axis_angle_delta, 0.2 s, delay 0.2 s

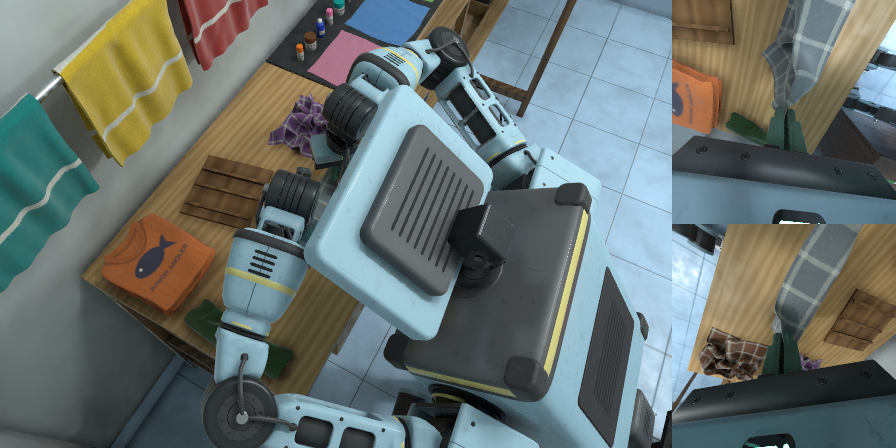R 466 -146 968, 15 -2 -99, 76 64 10, 3. L 478 39 966, 14 -2 -99, -99 0 -14, 3. Base. Camera 217 372 1811, 21 -43 -88, -91 -41 -2

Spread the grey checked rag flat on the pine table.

right position: 4.0 2.6 4.1; rotation: -0.09 -0.93 -0.35 4.1; gripper: 0.4
left position: 4.7 3.1 4.7; rotation: -0.01 -0.89 -0.46 5.1; gripper: 0.4
base: 0.0 0.0 0.0
